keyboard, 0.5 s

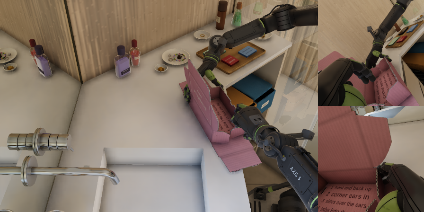R 176 828 945, 23 57 -79, -96 2 -27, 96, tips 13 -20 118, 22 117 116, 5 116 122, -12 109 121, -27 104 102. L 261 751 715, -14 87 46, 21 48 -85, 49, tips 15 -17 124, 24 -79 125, 6 -84 125, -10 -40 66, -21 -39 60. Base. Camera 1715, 0 68 73, 100 0 0

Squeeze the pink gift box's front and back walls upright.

R> thumb -1 1 1 index 1 -1 1 middle 1 -1 0 L> d13 f9 s24 i5 q4 j2 x2 thumb 0 9 0 index 0 -4 0 middle 0 3 0 ring -1 0 2 little 1 0 2
